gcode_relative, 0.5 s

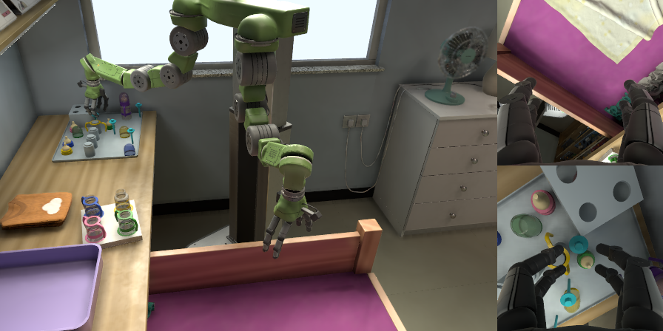R 305 -732 105, -2 -17 -99, -85 -52 10, 48, tips 18 -32 146, 18 32 147, -18 32 146, -18 -32 147. L 253 568 195, 0 0 -100, 99 13 0, 126, tips 18 74 147, 18 -74 147, -18 -74 147, -18 74 147. Base. Camera 889 1141 977, -54 -64 -54, -78 63 3

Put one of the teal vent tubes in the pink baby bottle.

T1 G91 G1 X0.9 Y1.6 Z0.2 A0.0 B0.0 C0.0 S48.0
